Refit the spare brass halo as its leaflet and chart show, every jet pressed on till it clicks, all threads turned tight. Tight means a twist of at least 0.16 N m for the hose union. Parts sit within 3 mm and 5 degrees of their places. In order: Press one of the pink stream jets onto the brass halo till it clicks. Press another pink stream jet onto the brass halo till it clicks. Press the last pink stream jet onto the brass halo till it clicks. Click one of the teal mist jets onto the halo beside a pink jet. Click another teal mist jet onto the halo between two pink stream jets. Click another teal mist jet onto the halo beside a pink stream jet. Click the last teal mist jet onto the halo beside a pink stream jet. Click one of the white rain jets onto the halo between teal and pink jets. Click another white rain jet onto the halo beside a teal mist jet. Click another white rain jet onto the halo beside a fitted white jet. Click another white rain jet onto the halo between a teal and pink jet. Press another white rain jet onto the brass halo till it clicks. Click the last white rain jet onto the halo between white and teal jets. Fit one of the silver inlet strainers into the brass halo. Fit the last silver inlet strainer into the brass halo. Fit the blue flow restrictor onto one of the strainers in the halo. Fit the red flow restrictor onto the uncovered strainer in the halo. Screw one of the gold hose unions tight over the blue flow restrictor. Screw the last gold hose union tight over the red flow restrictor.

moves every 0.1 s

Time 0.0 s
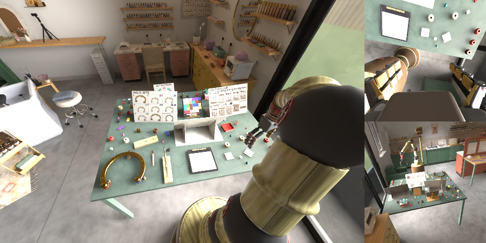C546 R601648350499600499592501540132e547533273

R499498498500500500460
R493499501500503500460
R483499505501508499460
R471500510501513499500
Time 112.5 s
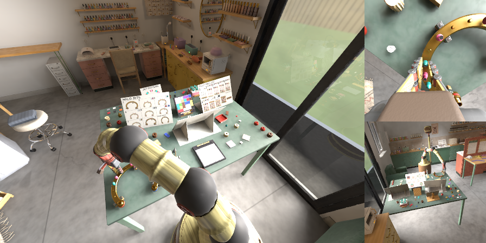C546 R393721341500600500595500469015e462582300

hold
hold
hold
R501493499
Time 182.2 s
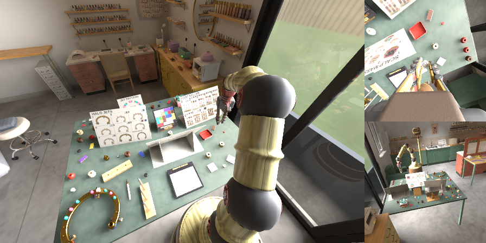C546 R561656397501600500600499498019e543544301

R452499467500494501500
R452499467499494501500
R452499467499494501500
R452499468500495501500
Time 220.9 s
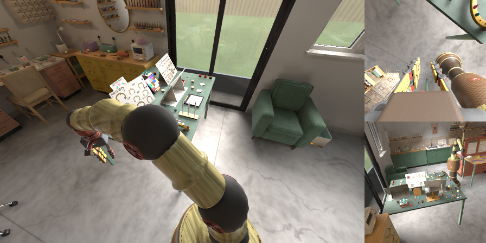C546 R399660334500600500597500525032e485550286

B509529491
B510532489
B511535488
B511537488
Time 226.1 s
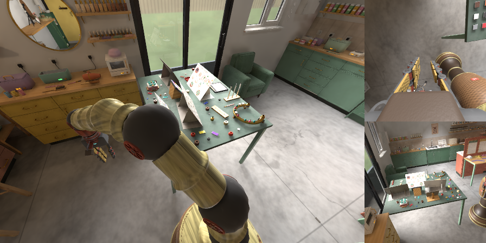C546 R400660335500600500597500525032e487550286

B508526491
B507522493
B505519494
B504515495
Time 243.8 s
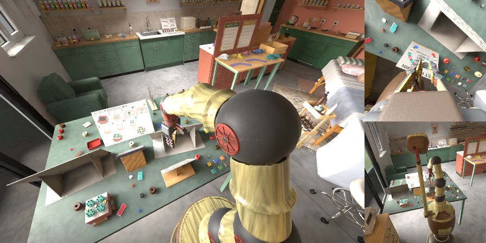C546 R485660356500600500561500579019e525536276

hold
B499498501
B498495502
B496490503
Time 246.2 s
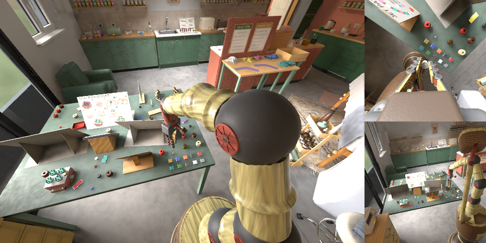C546 R485660357500600500561500579019e522536276

B474440520
B473440519
B474441519
B474442519
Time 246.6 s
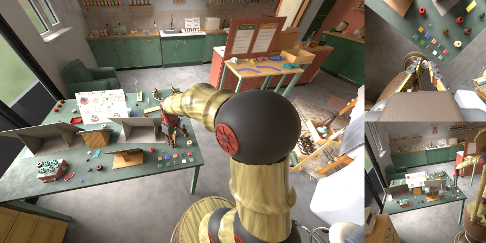C546 R484660357500600500561500579019e522536276

B475443518
B475445517
B477447517
B477449517
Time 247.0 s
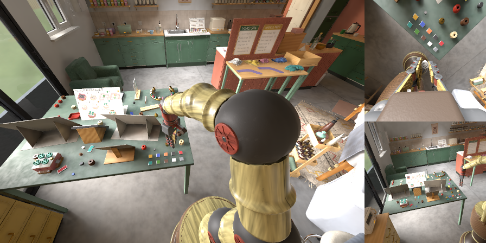C546 R484660357500600500561500579019e522537276

B478451516
B479453515
B481456514
B482459513
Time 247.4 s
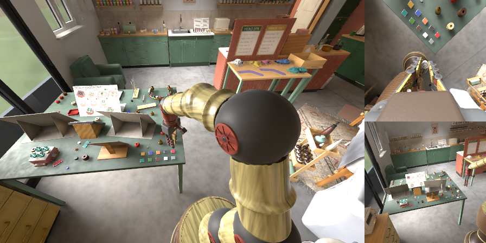C546 R484660357500600500561500579019e522537276

B483463512
B484466511
B486469510
B488473509
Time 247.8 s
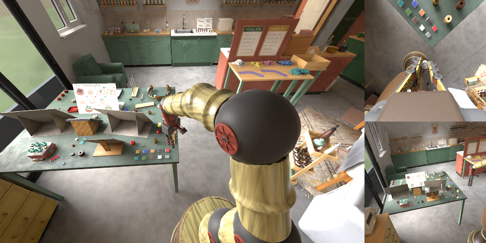C546 R484660357500600500561500579019e525537276

B490477508
B491480507
B493484505
B495489504
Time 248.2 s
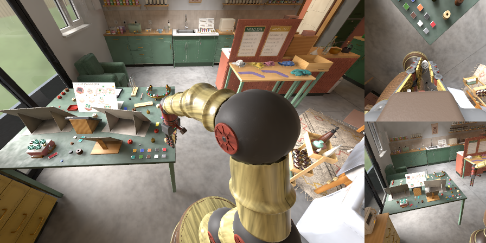C546 R484660357500600500561500579019e524537276

B497493502
hold
B500497502
B502494506
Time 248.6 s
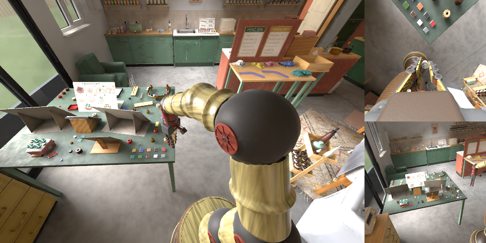C546 R485660357500600500561500579019e525536276

B505488510
B507483514
B508478518
B510473522
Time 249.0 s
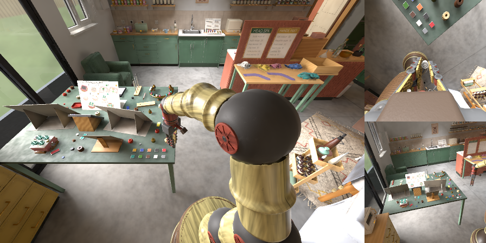C546 R485660357500600500561500579019e525536276

B512468527
B514463531
B516458534
B518454537
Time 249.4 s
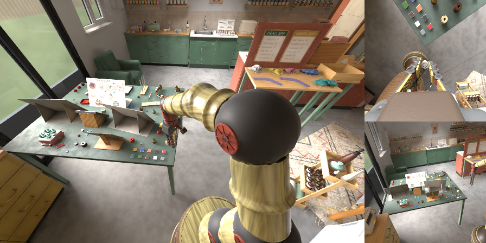C546 R485660357500600500561500579019e526536277

B520451541
B522447544
B523444547
B524441550
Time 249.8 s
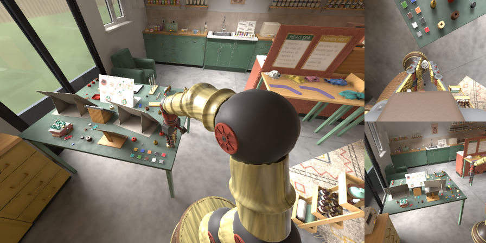C546 R485660357500600500561500579019e523537275

B525438552
B526435554
B527433555
B529432557
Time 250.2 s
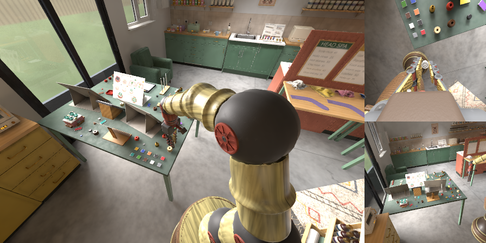C546 R485660357500600500561500579019e523537274

B529431558
B529430559
B529429559
B530429559
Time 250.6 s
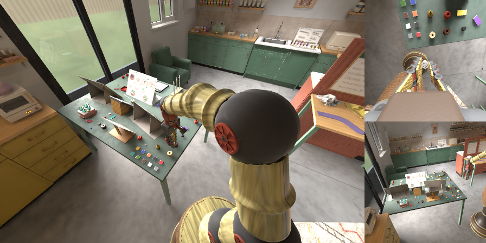C546 R484660357500600500561500579019e523537274

B530429559
B530429559
B529430559
B528432557
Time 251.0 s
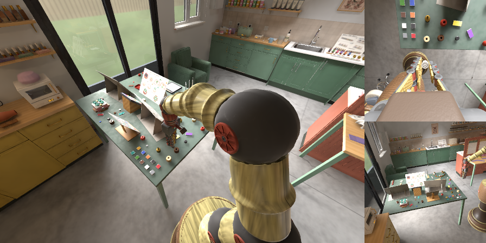C546 R484660357500600500561500579019e522537274

B527434556
B527436554
B526438552
B524441549
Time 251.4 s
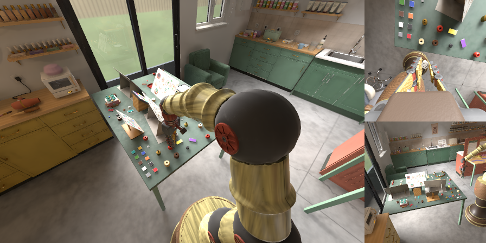C546 R484660357500600500561500579019e525537276

B522444547
B521447544
B520450541
B518455537
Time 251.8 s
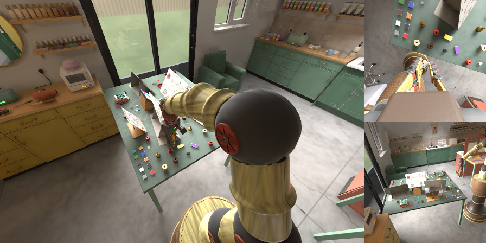C546 R484660356500600500561500579019e523536274

B516459534
B514463530
B512468527
B510473523
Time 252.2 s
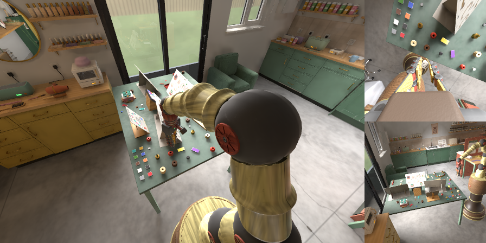C546 R484660356500600500561500579019e524537274

B509478518
B507483514
B504488510
B502493506
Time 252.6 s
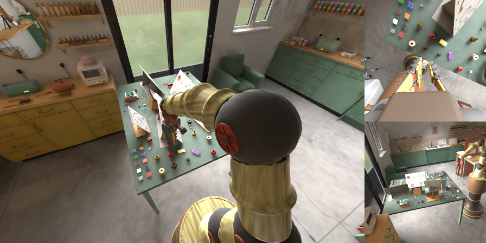C546 R484660356500600500561500579019e525536275

hold
hold
hold
hold
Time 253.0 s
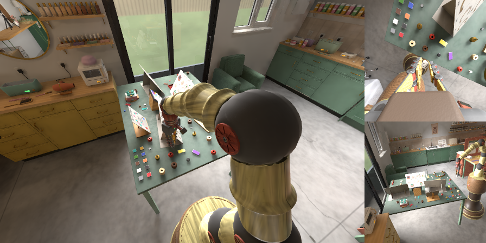C546 R485660356500600500561500579019e526536276

hold
hold
hold
hold
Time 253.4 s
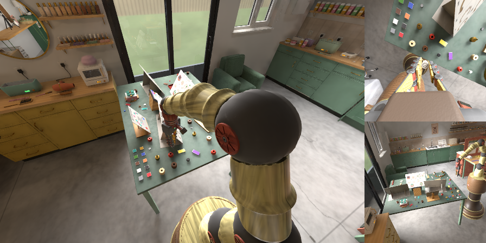C546 R485660356500600500561500579019e525536276

R512503506500501500500
R524507515500502500500
R536512523500504500500
R543514527500505500500
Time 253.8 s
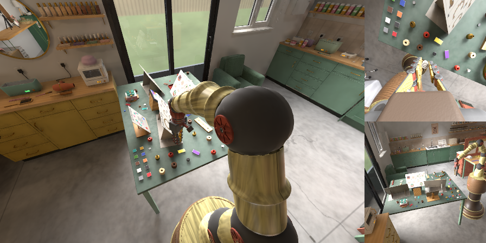C546 R495664364500600499564501577019e526537280

R546515528501505500500
R546514528501504499500
R545514527501504499500
R545515528501504499500
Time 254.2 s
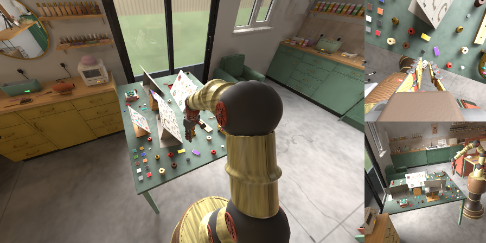C546 R513670375499600499569501572019e529541290

R546515529501505499500
R546515529501505499500
R545515528501505499500
R545515528501504499500
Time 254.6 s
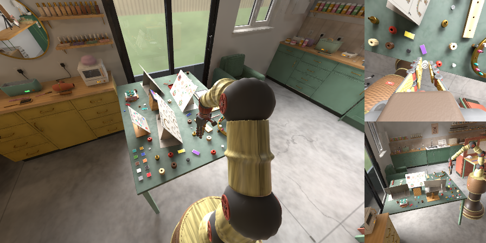C546 R532678387499600499574501567019e534545301

R545515528501504499500
R545515528501505499500
R545515528501505499500
R544514528501504499500
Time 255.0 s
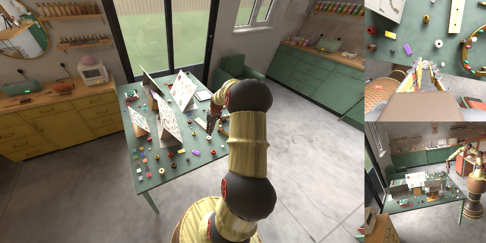C546 R549684398499600499578501563019e541553313

R544514528501504499500
R544515528501505499500
R544515528501505499500
R544515529501505498500
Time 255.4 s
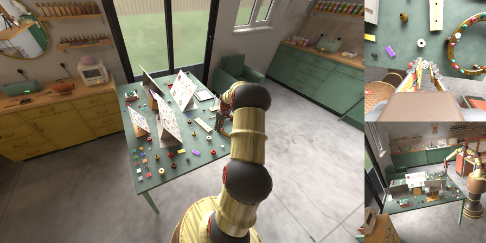C546 R567691410499600499582502558019e550562325

R544514529501504498500
R543514528501504499500
R543514528501505500500
R541515527501505499500
